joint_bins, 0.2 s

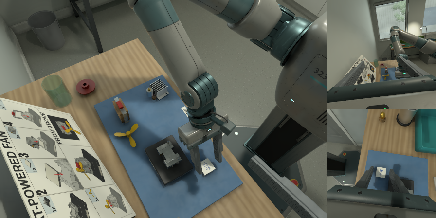R joints -49 141 41 141 -90 31 13, 424 -115 56, 8 40 -91, 98 -20 0, 60. L joints 66 12 -17 100 -76 81 -19, 571 -33 395, -11 -99 -13, -99 11 1, 128. Torso joints 601. Camera 675 -38 724, -35 -39 -85, -75 67 0

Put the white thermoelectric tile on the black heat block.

122 130 126 127 117 127 135 119 128 128 128 128 128 128 128 255 128
